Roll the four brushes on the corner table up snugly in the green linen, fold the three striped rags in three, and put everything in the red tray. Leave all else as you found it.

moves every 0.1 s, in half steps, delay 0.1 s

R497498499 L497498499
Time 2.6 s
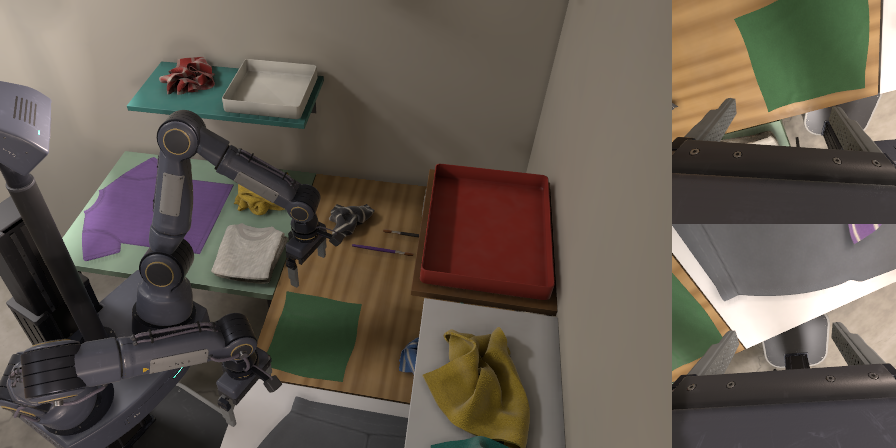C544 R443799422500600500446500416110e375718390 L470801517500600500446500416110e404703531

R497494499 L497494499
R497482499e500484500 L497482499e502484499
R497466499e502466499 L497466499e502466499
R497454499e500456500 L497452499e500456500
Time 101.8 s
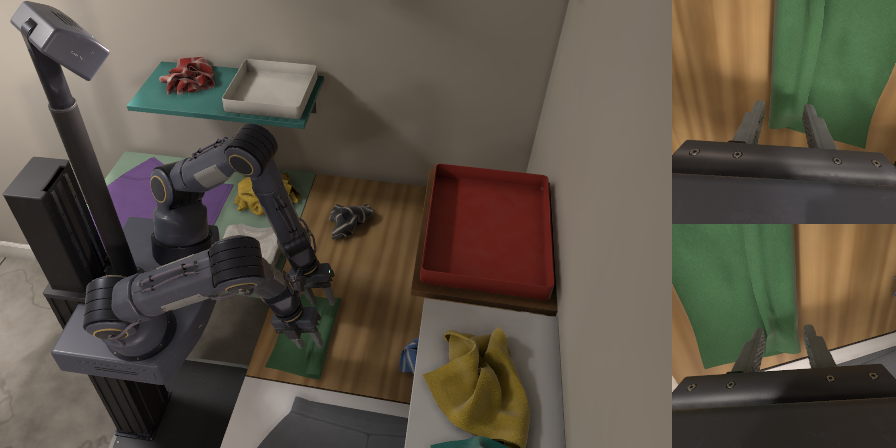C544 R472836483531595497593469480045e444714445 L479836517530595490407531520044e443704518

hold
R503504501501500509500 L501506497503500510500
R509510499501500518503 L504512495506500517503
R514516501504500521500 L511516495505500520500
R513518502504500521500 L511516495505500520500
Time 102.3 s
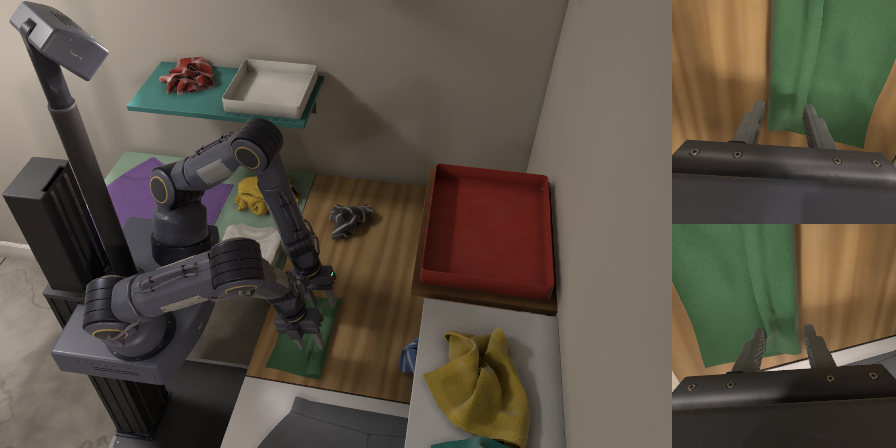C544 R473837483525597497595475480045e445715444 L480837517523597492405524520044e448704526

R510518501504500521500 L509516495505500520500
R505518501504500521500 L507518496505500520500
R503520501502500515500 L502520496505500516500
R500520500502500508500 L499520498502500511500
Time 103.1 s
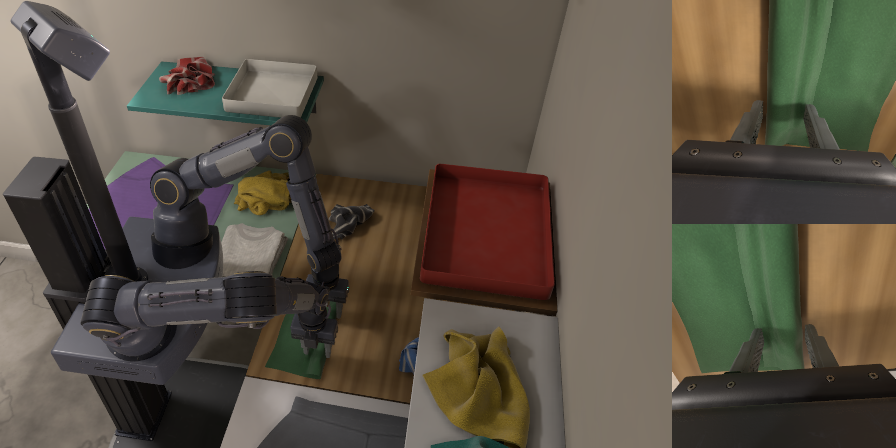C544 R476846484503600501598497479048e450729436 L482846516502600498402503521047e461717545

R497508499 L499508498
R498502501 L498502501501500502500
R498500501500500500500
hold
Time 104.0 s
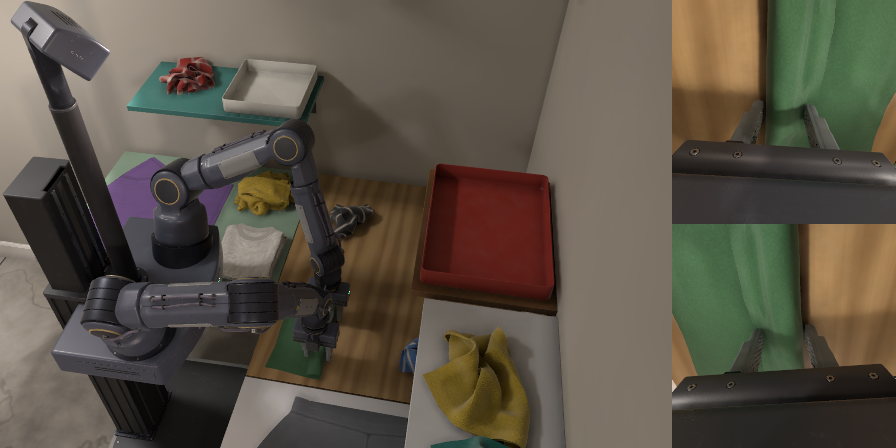C544 R476848484500600502598500479048e451732436 L482848516499600498402500521044e462720546

R497498499500500500497
L499498498500500500497
R497498499500500500497 L499498498
L498498501499500498497
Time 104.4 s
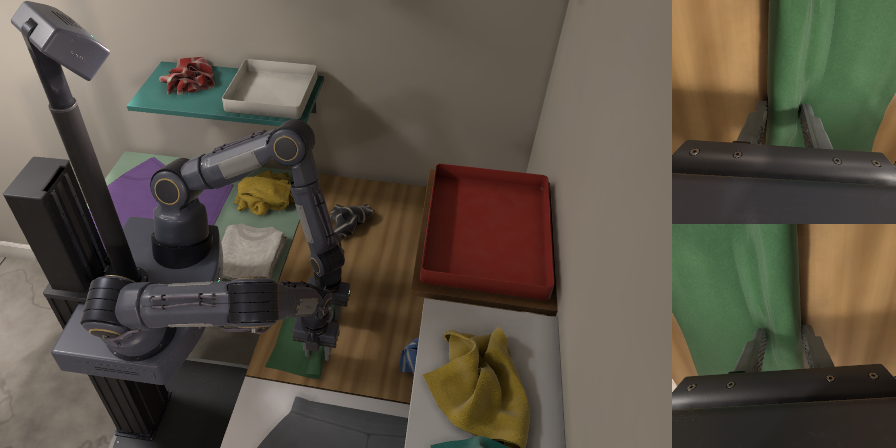C544 R476848484500600501598500479042e451732436 L482848516499600498402499521038e462720546

R500500500500500500497
L498498501500500500497
R498500501500500500497
L499500498500500500497
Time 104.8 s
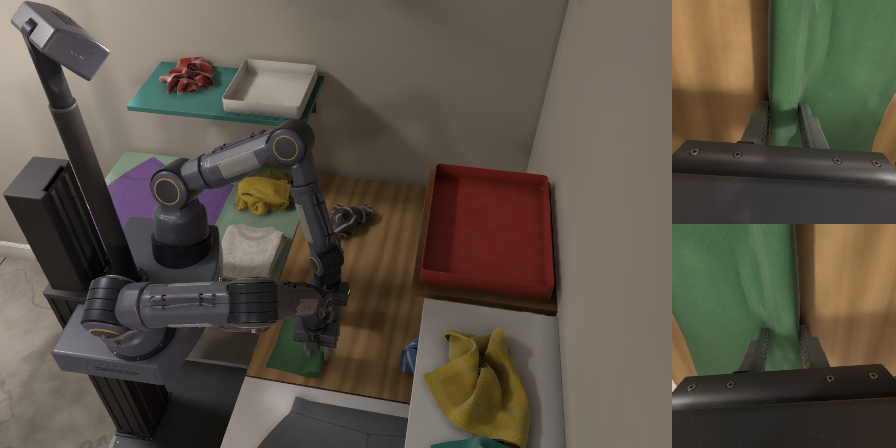C544 R476848484500600501598500479036e451732436 L482848516500600498402500521032e462719546

R497498499500500500497
L497498499500500500497
R497498499502500499497 L498498501
L498498501500500500497
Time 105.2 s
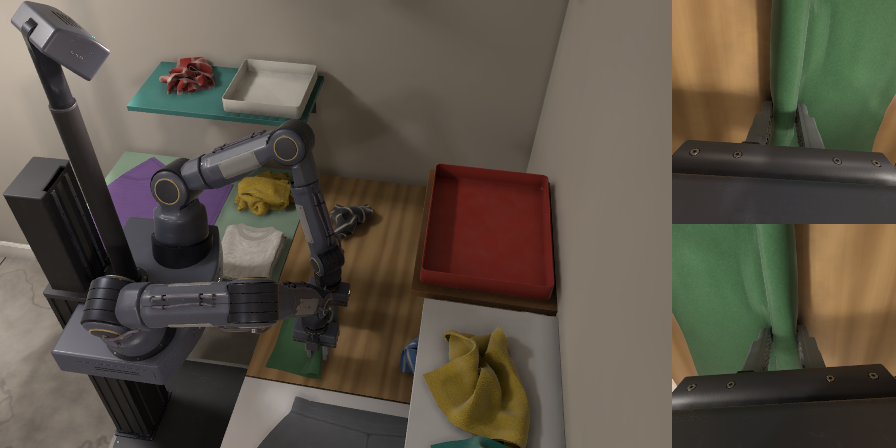C544 R476848484500600501598500479030e451732436 L482848516499600498402500521026e462720546

R500498500500500500497
L497500499500500500497
R498500501500500500497
hold
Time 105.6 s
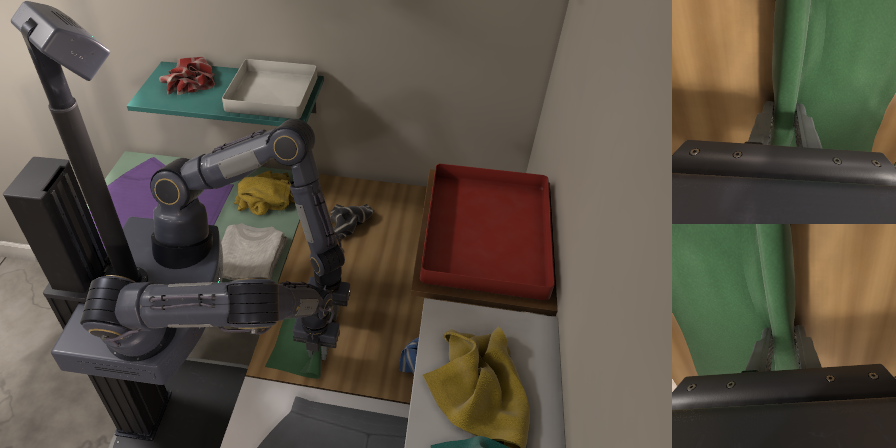C544 R476848484500600502598500479024e451732436 L482848516499600498402500521023e462720546

R497500499500500500497
hold
hold
hold
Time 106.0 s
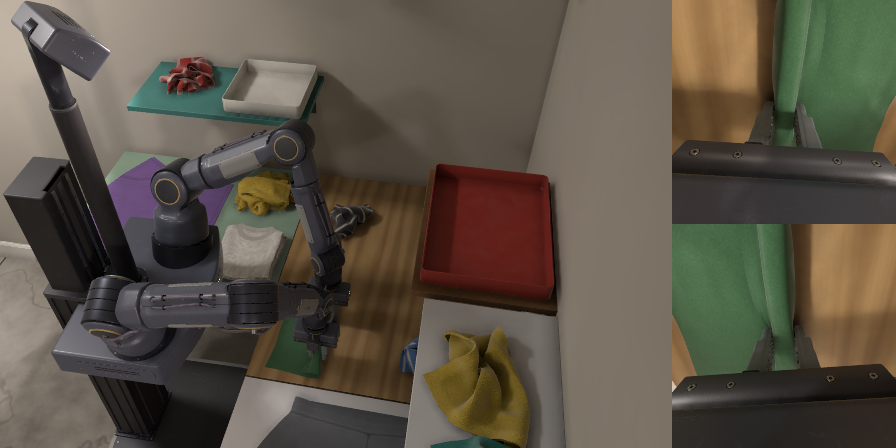C544 R476848484500600502598500479023e451732436 L483848516500600498402500521023e462720546

hold
hold
hold
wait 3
Le494496475
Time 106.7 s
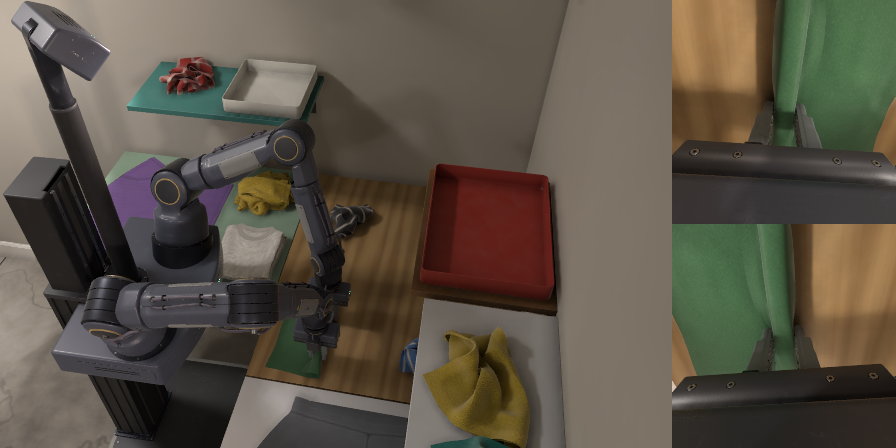C544 R476848484500600502598500479023e450732436 L483848516500600498402500521023e462720546

Le490490460
Le489492455
Le491494461
Le489496462
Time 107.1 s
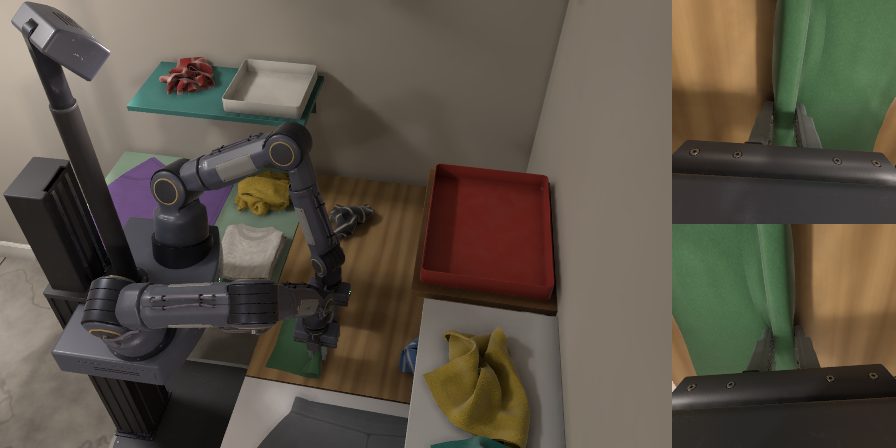C544 R476848484500600502598500479023e450732436 L483848516500600498402500521023e461718539

Le490498464
R496498500 Le491498466
R498496501498500497500 L497496502501500497500
R498494501498500492500 L498492501500500493500
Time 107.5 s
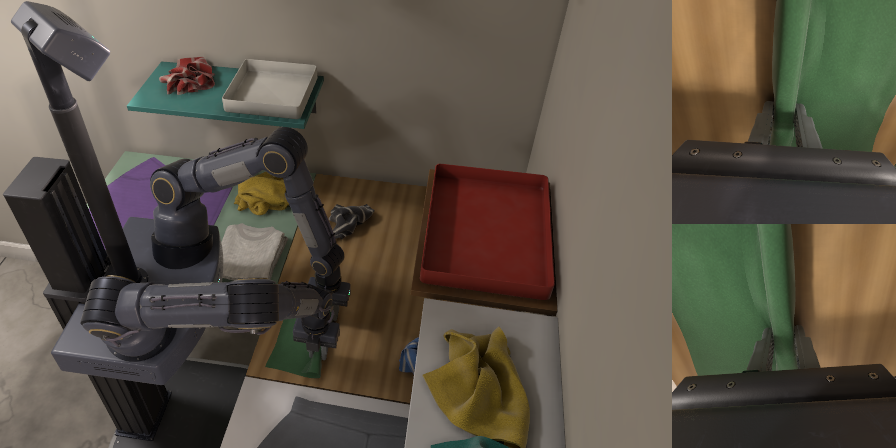C544 R476848484500600502598500479023e450732436 L483848516500600498402500521023e458716532

R498490501499500491500 L500490500498500492500
R500488500499500491500 L500490500497500490500
R503490498495500484500 L504490500497500483500
R503492498494500475497 L506492499495500477497
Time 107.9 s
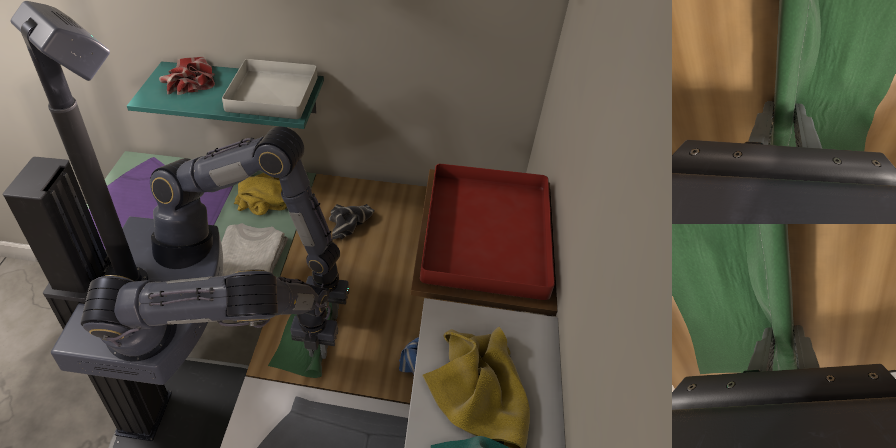C544 R476846484506600501598494479020e450728438 L483847516506600497402506521021e456714530

R506492499494500471500 L505492497494500471500
R506492499494500471500 L506490499494500471500
R505492497494500471500 L506492499494500471500
R503490498494502471497 L506492499494500471497
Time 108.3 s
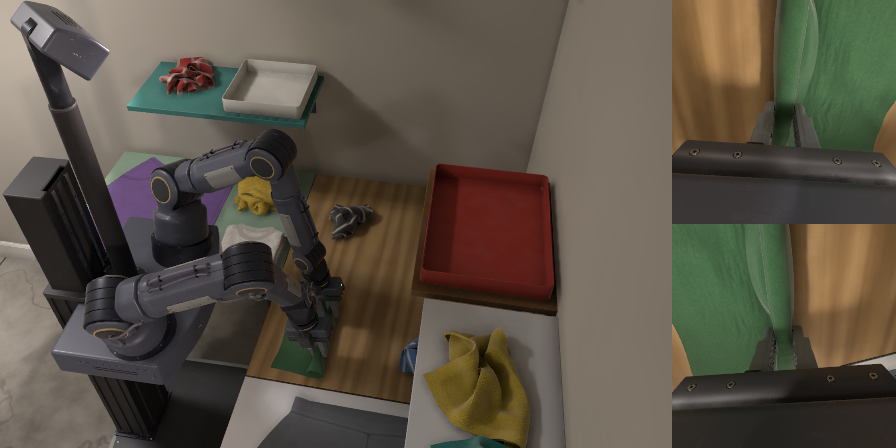C544 R478845483525597496595474480017e448720450 L484845515524597493405525520020e453712524

R504492500493502469500 L503492498494500471497
R507492500493500469497 L503490498493500469497
R507492500494500471500 L504492500493500469497
R506490499494500471497 L506492499494500471497e494528464
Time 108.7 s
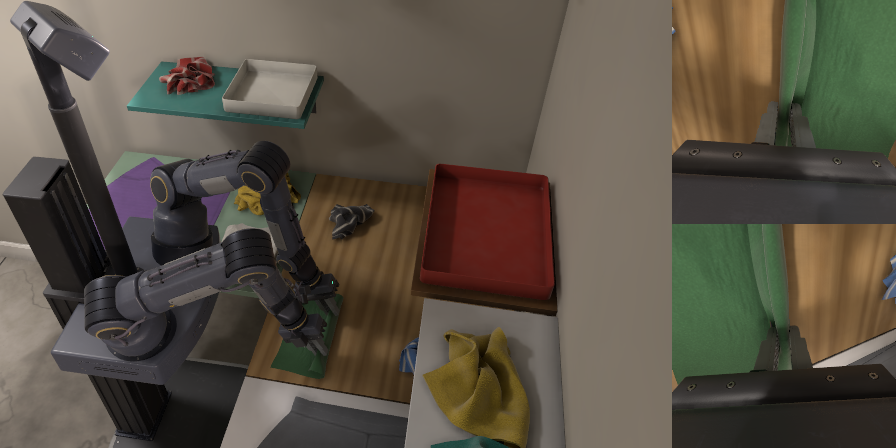C544 R479844483546589492587454482012e448720455 L486844515545589488413546518014e449714514

R504490500494500471500 L506492499494500471500e496532467
R504490500493500469500 L504490500494500471497e496538467
R504490500493500469500 L504490500494500471500e498542466
R504490500494500471500 L504492500494500471500e502546468
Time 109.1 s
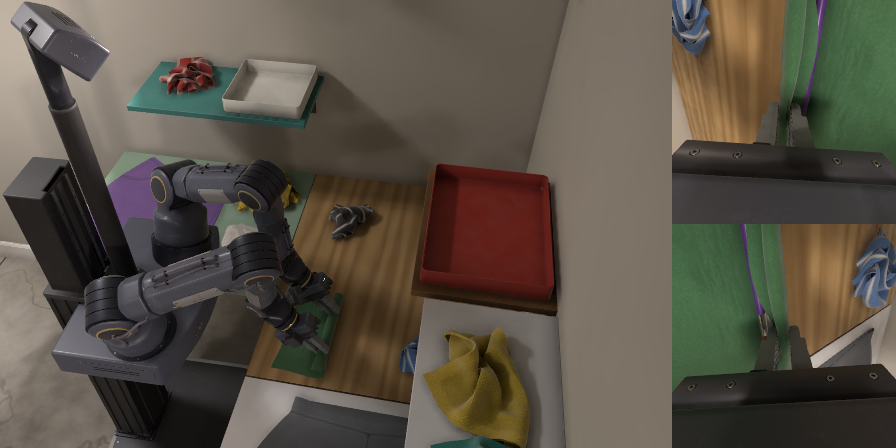C544 R480842483564576488575435484012e450726459 L487842515563576485425564516012e448721507

R504492500494500471500 L506492499493500469500e503552470
R505492497494500471500 L505492497494500471500e501554474
R502492499496500479500 L502492499498500480500e500536484
L500496500499500491500
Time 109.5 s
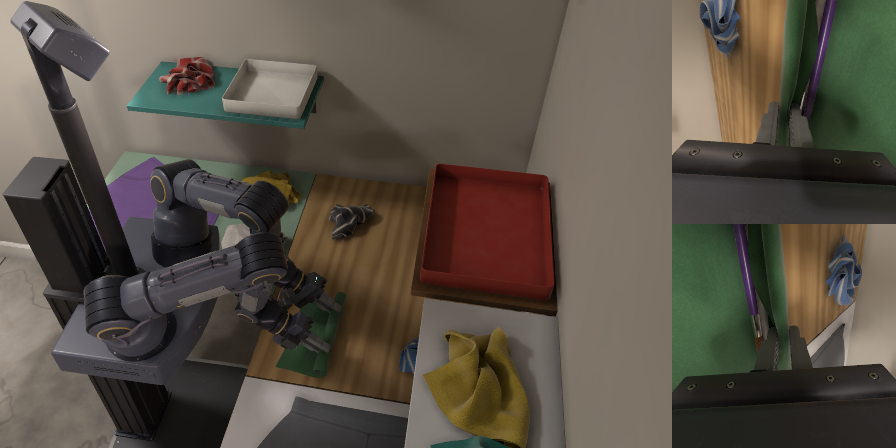C544 R482840482578560485559420488012e452733465 L489841514578560482441580512012e448731500

hold
hold
L497498499
hold
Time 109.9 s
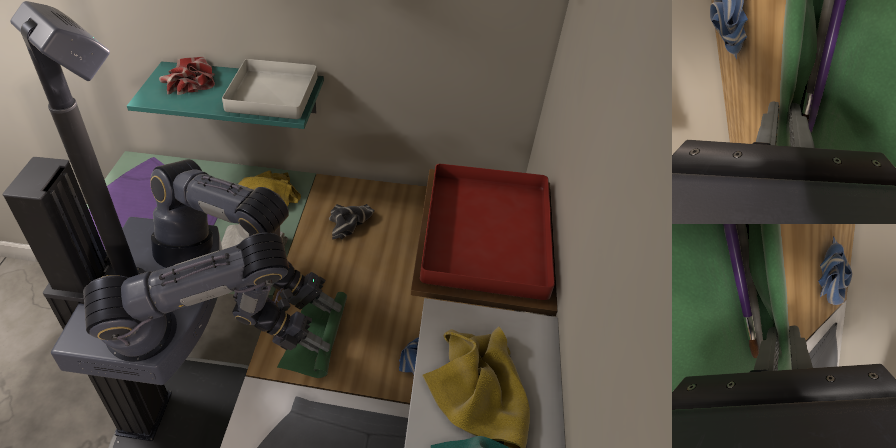C544 R482840482581557485556418488012e452734466 L489840514580557481444582512012e448733500

hold
L497500499
R492502502 L491502501
R483504503 L483504503
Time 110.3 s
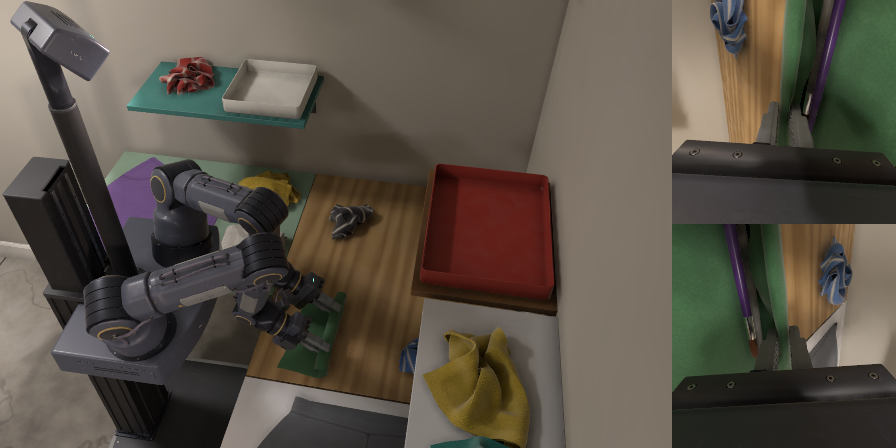C544 R482840482581557485556418488012e452734466 L489840514580557481444582512012e448733500

R478506506 L479506504e507512503
R478508506 L477508505e513512511
R480506505 L480508505e516512514
R481506504 L481506504e514514515
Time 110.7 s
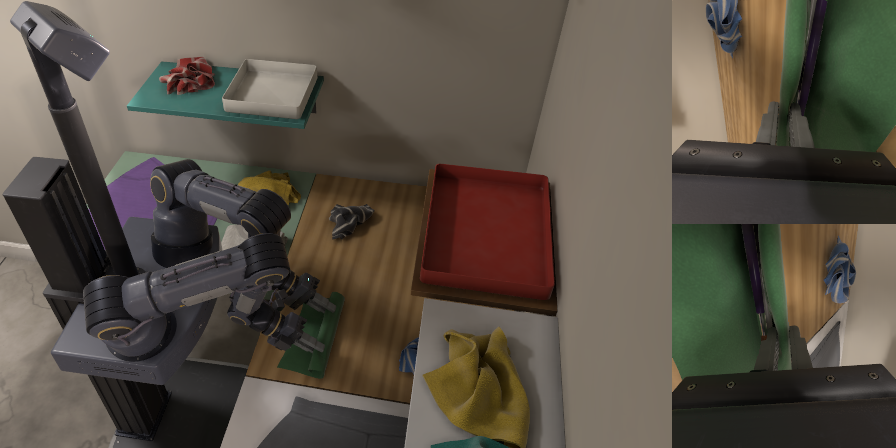C544 R478842483581557485556418488012e452737468 L484842515580557482444582512012e449735500

R481506504 L481506504e516508514
R483504503 L483506503e514512515
R488504503 L487504501e511508510
R489504502 L489506502
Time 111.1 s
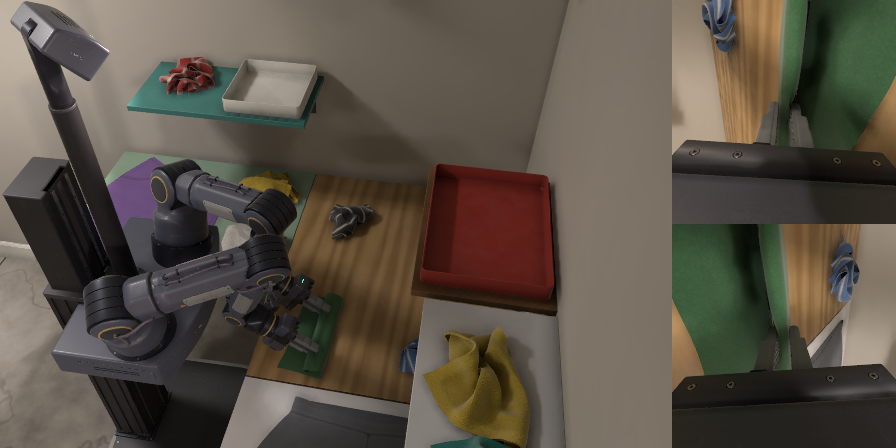C544 R474843484581557485556418488012e452739470 L481843516580557482444582512012e452737503

R494504501 L494506501
R496506500 L497506499e510508513
L497504499
R498502501
